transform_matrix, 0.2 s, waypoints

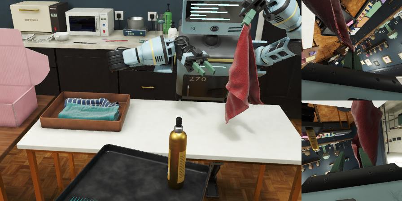R 508 -40 1061, 80 53 -30, -55 83 -1, 42. L 589 69 1277, 78 -40 -47, 62 40 68, 3. Base. Camera 1688 -160 1477, -90 -9 -43, -10 99 1
right matrix: -0.246 -0.553 0.796 0.508 -0.172 0.833 0.526 -0.040 -0.954 -0.007 -0.300 1.061; gripper: 0.042
left matrix: 0.080 0.617 0.783 0.589 0.821 0.404 -0.403 0.069 -0.565 0.675 -0.474 1.277; gripper: 0.003
base: 0.000 0.000 0.000

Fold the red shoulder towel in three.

right matrix: -0.246 -0.553 0.796 0.512 -0.172 0.833 0.526 -0.037 -0.954 -0.007 -0.300 1.061
left matrix: 0.079 0.616 0.784 0.589 0.821 0.406 -0.402 0.069 -0.566 0.675 -0.473 1.277
